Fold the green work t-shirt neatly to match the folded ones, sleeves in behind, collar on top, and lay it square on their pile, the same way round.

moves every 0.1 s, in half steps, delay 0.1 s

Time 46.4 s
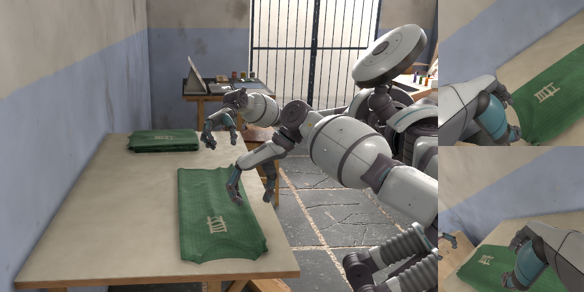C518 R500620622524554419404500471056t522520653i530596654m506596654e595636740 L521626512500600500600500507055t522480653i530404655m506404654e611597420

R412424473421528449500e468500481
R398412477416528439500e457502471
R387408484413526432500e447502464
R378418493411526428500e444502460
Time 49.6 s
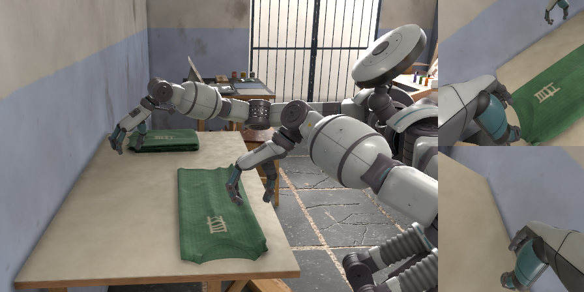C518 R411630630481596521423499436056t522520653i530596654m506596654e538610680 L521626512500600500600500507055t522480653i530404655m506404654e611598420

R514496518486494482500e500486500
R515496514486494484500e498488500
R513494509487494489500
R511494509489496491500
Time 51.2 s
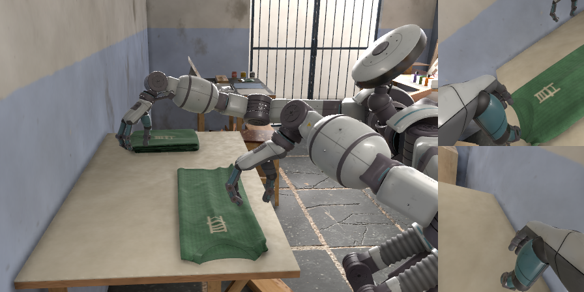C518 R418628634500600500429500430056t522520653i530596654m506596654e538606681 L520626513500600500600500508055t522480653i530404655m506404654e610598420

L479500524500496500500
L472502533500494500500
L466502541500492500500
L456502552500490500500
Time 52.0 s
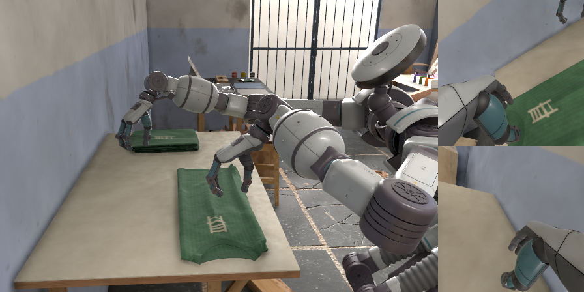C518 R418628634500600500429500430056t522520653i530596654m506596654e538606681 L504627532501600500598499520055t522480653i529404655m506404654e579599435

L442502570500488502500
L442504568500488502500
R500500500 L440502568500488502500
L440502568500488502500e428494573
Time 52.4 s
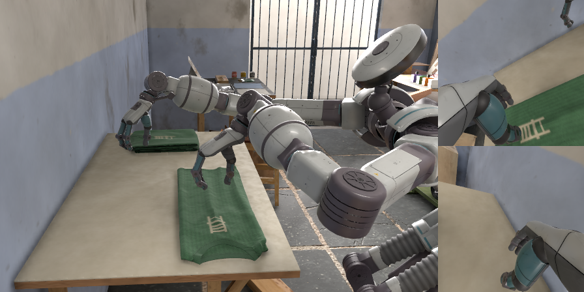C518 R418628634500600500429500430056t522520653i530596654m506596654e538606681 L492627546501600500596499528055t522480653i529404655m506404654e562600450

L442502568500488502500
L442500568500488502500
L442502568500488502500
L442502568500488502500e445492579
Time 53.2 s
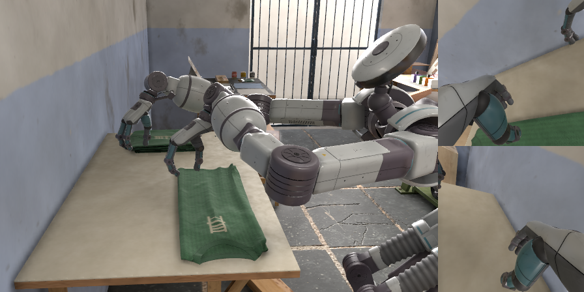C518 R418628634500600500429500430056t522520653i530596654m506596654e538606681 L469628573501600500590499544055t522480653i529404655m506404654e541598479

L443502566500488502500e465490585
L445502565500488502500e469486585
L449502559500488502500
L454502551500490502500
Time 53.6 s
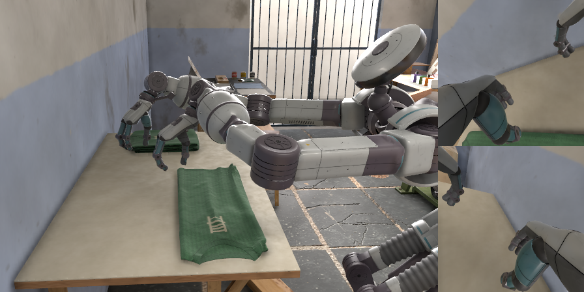C518 R418628634500600500429500430056t522520653i530596654m506596654e538606681 L457628587501600500586499552055t522480653i529404655m506404654e533596498

L461502542500492502500
L470500535
L477500528500496502500
L484500518
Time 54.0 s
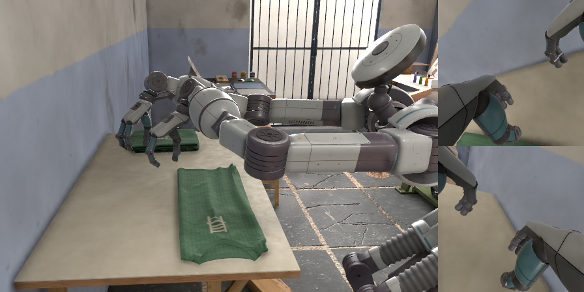C518 R418628634500600500429500430056t522520653i530596654m506596654e538606681 L450628596501600500583499556055t522480653i529404655m506404654e529595511

L489500511500498502500
L493500505
hold
hold
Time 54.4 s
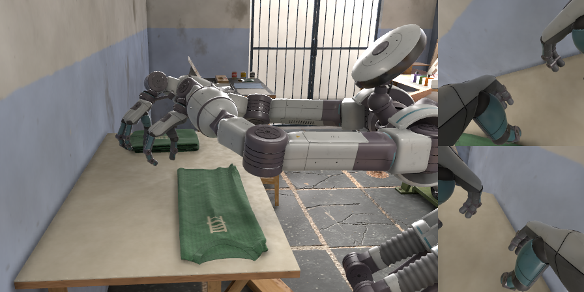C518 R418628634500600500429500430056t522520653i530596654m506596654e538606681 L448628598500600500582500557055t522480653i529404655m506404654e529595516

hold
B500499500
B500496500
B501491500
B502486500
B502481500
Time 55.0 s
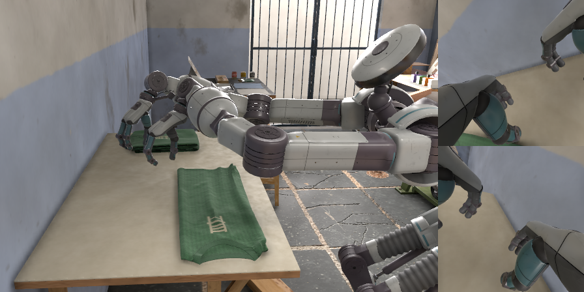C518 R418628635500600500429500430056t522520653i530596654m506596654e538606682 L448628599500600500582500557055t522480653i529404655m506404654e529595517

B502476500
B503472500
B503469500
B503467500
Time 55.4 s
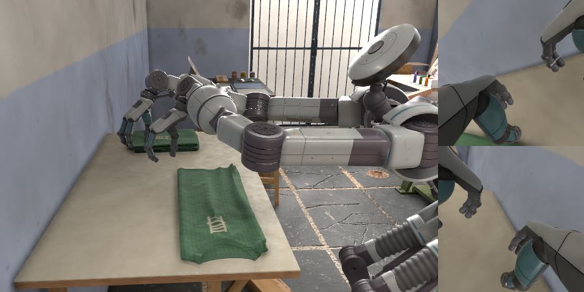C518 R417628647500600500429500430056t522520653i530596654m506596654e537606695 L447628610500600500582500557055t522480653i529404655m506404654e528595530

B503464500
B504462499
B504461499
B504461500
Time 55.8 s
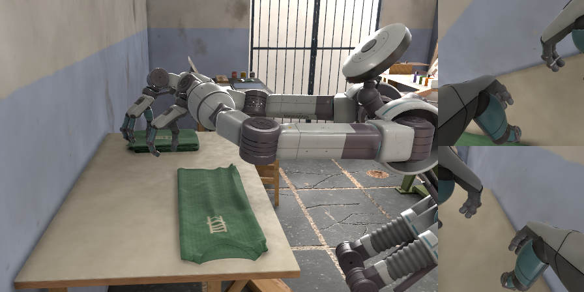C518 R416628660500600500429500430056t522520653i530596654m506596654e537606707 L446628624500600500582500557055t522480653i529404655m506404654e527595542

B504461500
B504462500
B504464500
B503466500
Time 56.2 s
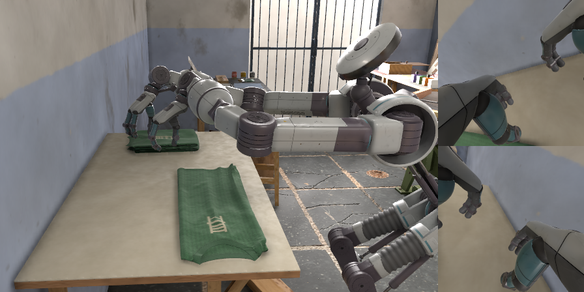C518 R415628679500600500429500430056t522520653i530596654m506596654e536606727 L445628642500600500582500557055t522480653i529404655m506404654e526595562

B503468500
B503472500
B503475500
B502480499
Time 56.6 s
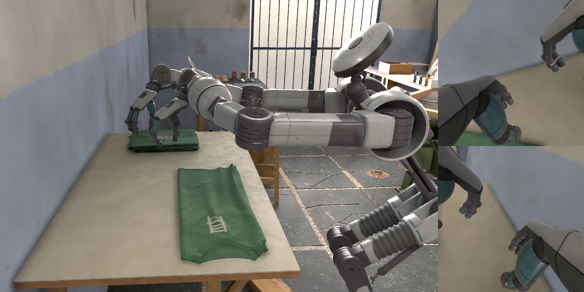C518 R415628690500600500429500430056t522520653i530596654m506596654e535606737 L445628654500600500582500557055t522480653i529404655m506404654e525595571

B501484500
B501489500
B501493500
hold
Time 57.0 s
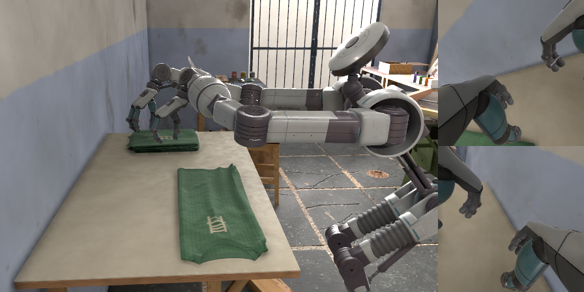C518 R414628698500600500429500430056t522520653i530596654m506596654e535606744 L444628662500600500582500557055t522480653i529404655m506404654e524595579

hold
B500499500
B500497500
B500496500
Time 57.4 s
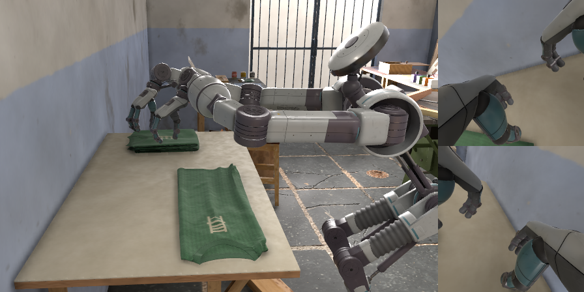C518 R414628698500600500429500430056t522520653i530596654m506596654e535606745 L444628662500600500582500557055t522480653i529404655m506404654e524595580

B500495500
B501494500
B501494500
B501493500
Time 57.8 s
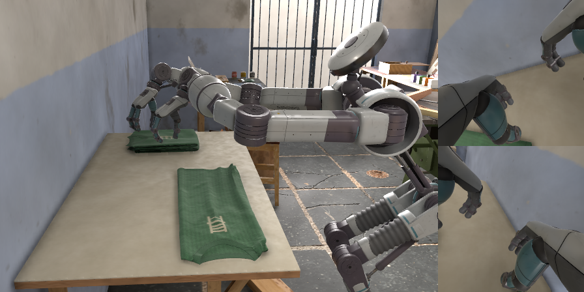C518 R414628701500600500429500430056t522520653i530596654m506596654e534606747 L444628664500600500582500557055t522480653i529404655m506404654e524595582

B500492500
B501491500
B501491500
L500500500 B501491500
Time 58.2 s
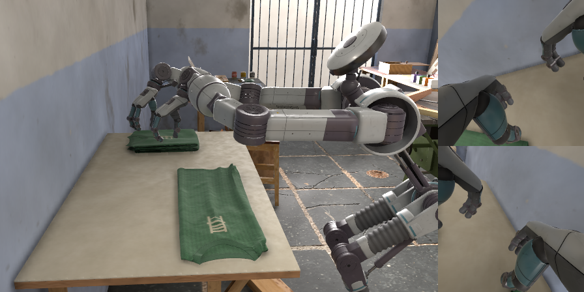C518 R414628704500600500429500430056t522520653i530596654m506596654e534606751 L444628668500600500582500557055t522480653i529404655m506404654e524595586

B501490500
B501489500
B501489500
B501489500
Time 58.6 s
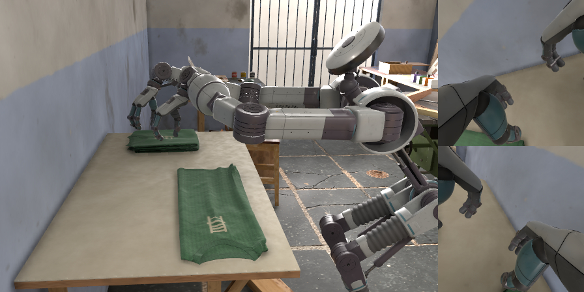C518 R414628708500600500429500430056t522520653i530596654m506596654e534606755 L443628672500600500582500557055t522480653i529404655m506404654e524595590

B501489500
B501489500
B501489500
B501489500
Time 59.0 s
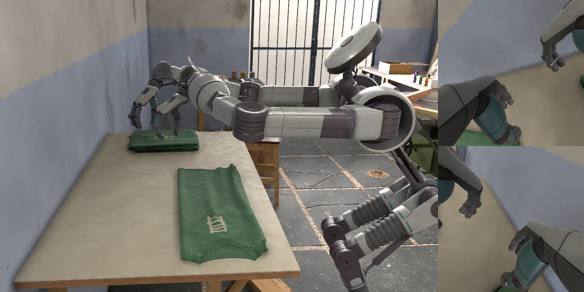C518 R413628712500600500429500430056t522520653i530596654m506596654e534606759 L443628676500600500582500557055t522480653i529404655m506404654e524595593

B501489500
B501489500
B501490500
B501490500
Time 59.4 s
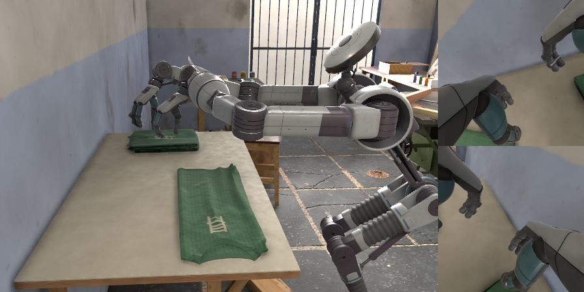C518 R413628717500600500429500430056t522520653i530596654m506596654e534606764 L443628681500600500582500557055t522480653i529404655m506404654e523595599

B501491500
B501491500
B501492500
B501493500
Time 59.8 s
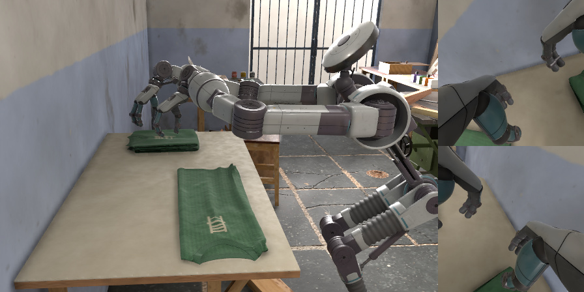C518 R413628721500600500429500430056t522520653i530596654m506596654e533606767 L443628684500600500582500557055t522480653i529404655m506404654e523595602

B501494500
B500495500
B500495500
B500496500
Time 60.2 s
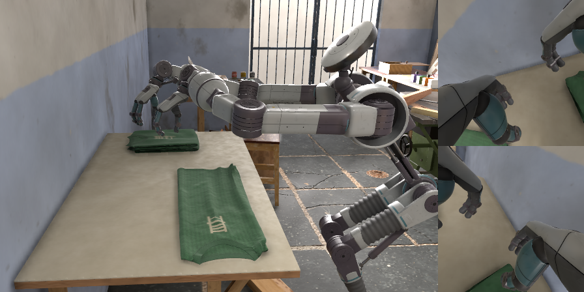C518 R413628724500600500429500430056t522520653i530596654m506596654e533606770 L443629687500600500582500557055t522480653i529404655m506404654e523595605

B501497500
hold
hold
hold
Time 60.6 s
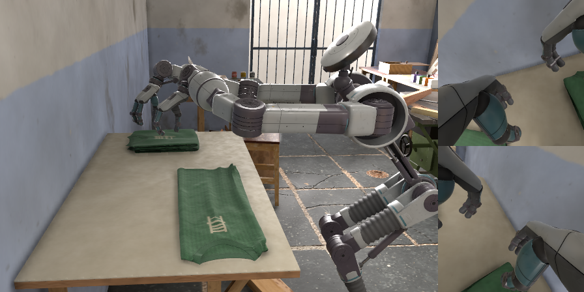C518 R413628725500600500429500430056t522520653i530596654m506596654e533606771 L442628689500600500582500557055t522480653i529404655m506404654e523595606

hold
hold
hold
hold
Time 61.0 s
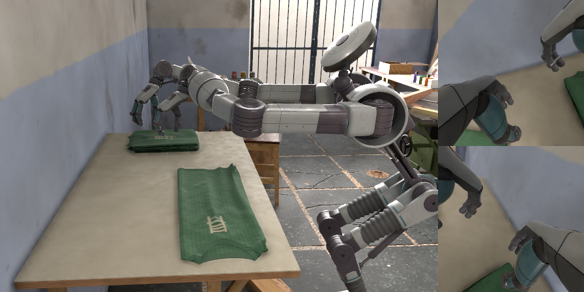C518 R413628725500600500429500430056t522520653i530596654m506596654e533606771 L443628688500600500582500557055t522480653i529404655m506404654e523595606

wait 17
B494496500
B484488500
B472480500
B464475500
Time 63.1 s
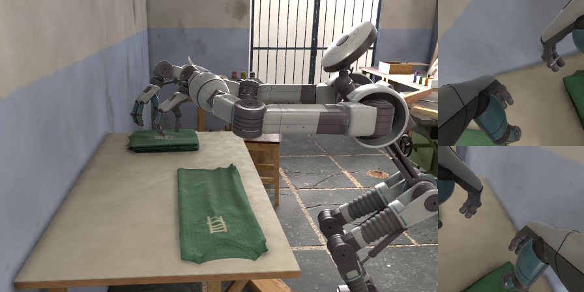C518 R416629726500600500429500430056t522520653i530596654m506596654e539606775 L445630690501600500582499557055t522480653i529404655m506404654e529595610

B464475500
B471479500
B484488500
B496495500
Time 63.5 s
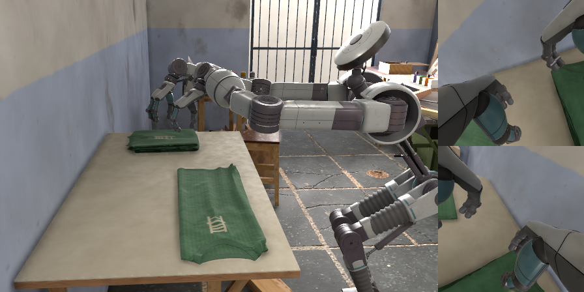C518 R432627737499600500429499430056t522520653i530596654m506596654e552606783 L462627701500600499582501557055t522480653i529404655m506404654e541595618

B502495500
B503488501
B503480500
B502474500
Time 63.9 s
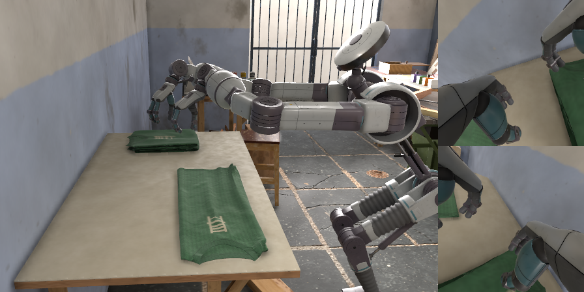C518 R430629738500600500429500430056t522520653i530596654m506596654e551606787 L460629702501600500582499557055t522480653i529404655m506404654e541595622

B502469499
B503466500
B504464500
B504464500
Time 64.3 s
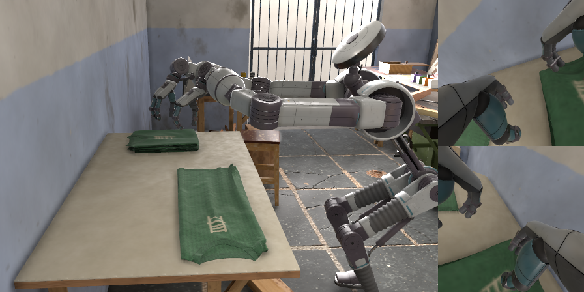C518 R430628751500600500429500430056t522520653i530596654m506596654e550606798 L460628715500600500582500557055t522480653i529404655m506404654e540595632

B503465500
B503468500
B503471500
B502476500
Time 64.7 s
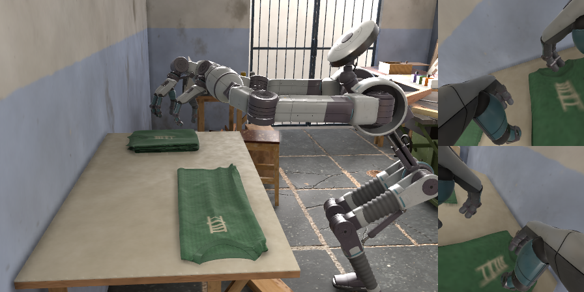C518 R429628766500600500429500430056t522520653i530596654m506596654e550606812 L459628730500600500582500557055t522480653i529404655m506404654e539595647

B502481500
B501488500
B501494500
B501497500
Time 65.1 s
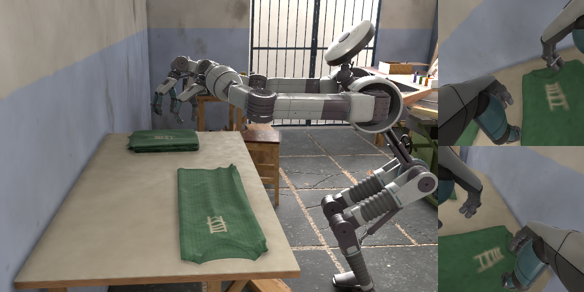C518 R428628775500600500429499430056t522520653i530596654m506596654e549606820 L458628738500600499582500557055t522480653i529404655m506404654e539595655

B504493500
B507486500
B511479500
B514474500
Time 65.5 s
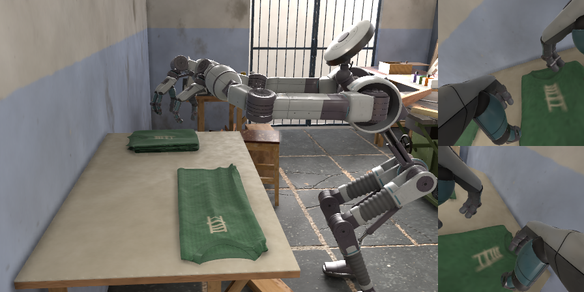C518 R427628777499600500429500430056t522520653i530596654m506596654e547606826 L457628741500600500582500557055t522480653i529404655m506404654e536595660

B516470500
B517466500
B519464501
B520463501
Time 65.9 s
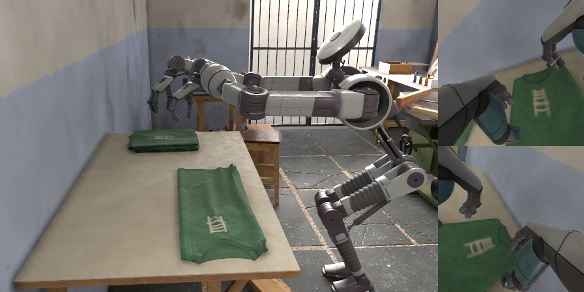C518 R421628791500600500429500430056t522520653i530596654m506596654e540606840 L450628755500600500582500557055t522480653i529404655m506404654e530595674

B519463500
B518465500
B517467500
B516471500
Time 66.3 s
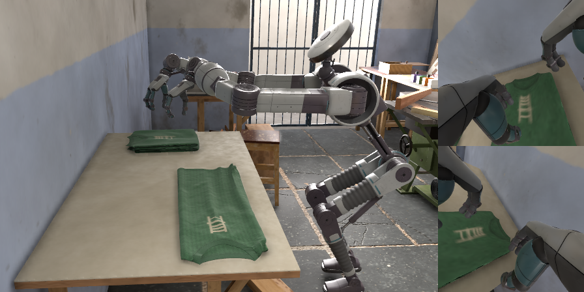C518 R413628807500600500429500430056t522520653i530596654m506596654e533606855 L443629770500600500582500557055t522480653i529404655m506404654e523595689

B513475500
B511480500
B508485500
B504492500
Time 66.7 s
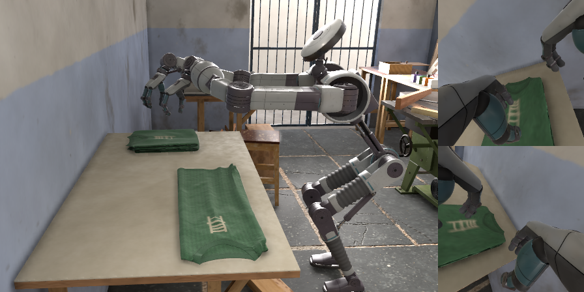C518 R408629816500600500429500430056t522520653i530596654m506596654e529606862 L438629780500600500582500557055t522480653i529404655m506404654e519595697

B501498502
B500500508
B500500518
B500500529
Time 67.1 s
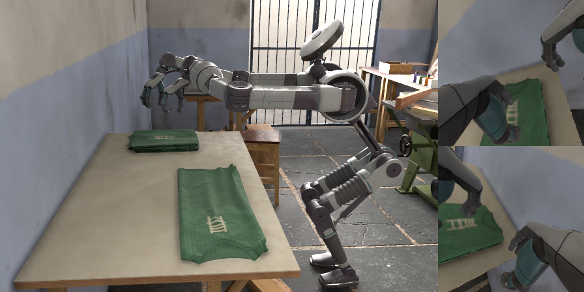C518 R407628814500600500430499429056t522520653i530596654m506596654e526606861 L437628778500600500581500558055t522480653i529404655m506404654e520595696

B500500539
B500500548
B500500556
B500500563
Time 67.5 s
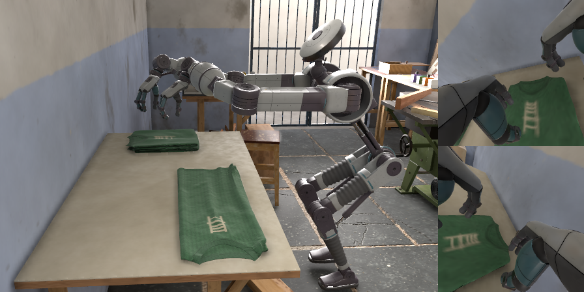C518 R403628783500600500439500421056t522520653i530596654m506596654e515606842 L438629751500600500574500567055t522480653i529404655m506404654e531595677

B500500570
B500500576
B500500580
B500500582
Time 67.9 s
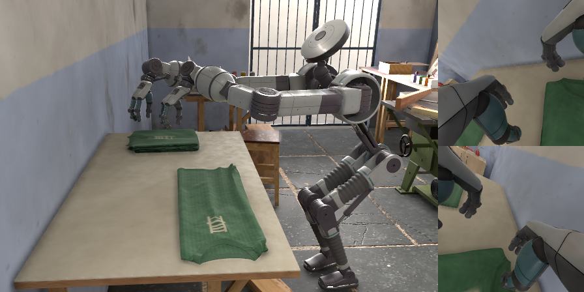C518 R405628737500600500454500411056t522520653i530596654m506596654e505606818 L445629712500600500561500579055t522480653i529404655m506404654e547595658

B500500584
B500500584
B500500584
B500500581
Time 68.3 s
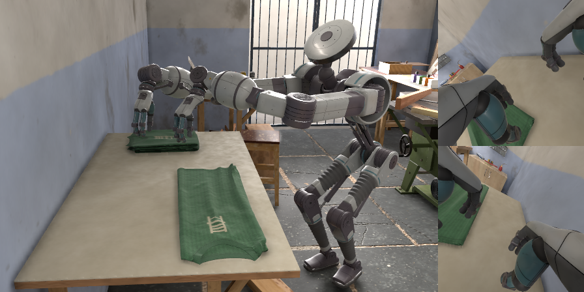C518 R423628668500600500480500402056t522520653i530596654m506596654e498605768 L468629655500600500537500593055t522480653i529404655m506404654e585595628

B500500577
B500500572
B500500566
B500500559
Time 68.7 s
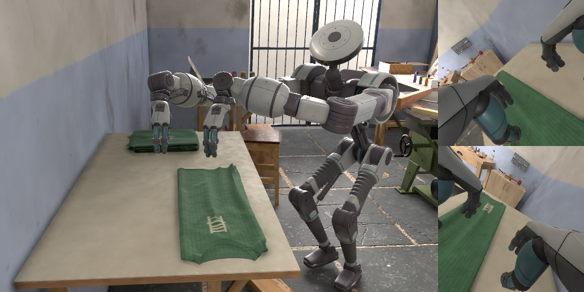C518 R452628618500600500501500400056t522520653i530596654m506596654e502605733 L498629615500600500516500599055t522480653i529404655m506404654e617595615

B500500551
B500500543
B500500533
B500500523
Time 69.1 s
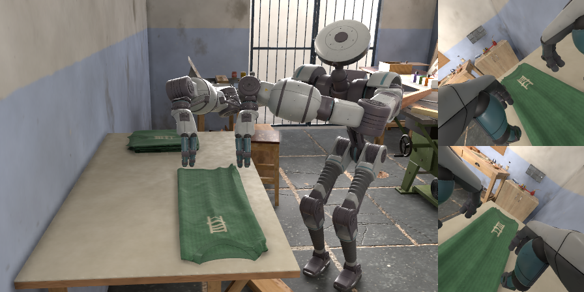C518 R475628590500600500516500401056t522520653i530596654m506596654e508605713 L522628593500600500502500600055t522480653i529404655m506404654e638595610

B500500512
hold
hold
hold
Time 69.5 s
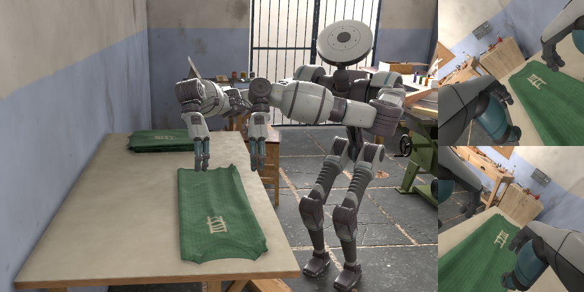C518 R481628584500600500519500402056t522520653i530596654m506596654e509606710 L528628588500600500499500600055t522480653i529404655m506404654e641595609

hold
hold
R498502500t500498500i500502500m500502500 L498502500t500501500i500499500m500499500
R494506501t500496500i500504500m500504500 L496506502t500505500i500496500m500496500
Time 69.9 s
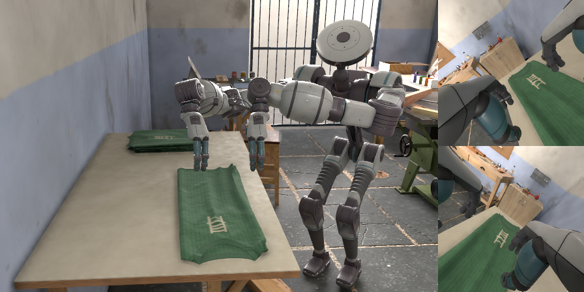C518 R481628584500600500519500402056t522520653i530596654m506596654e509606710 L528628589500600500499500600055t522480653i529404655m506404654e641595609

R492512501m500504500 L492512501m500496500
R488516501 L488516501
R484520500 L484520502t500501500
R482524500 L480526502
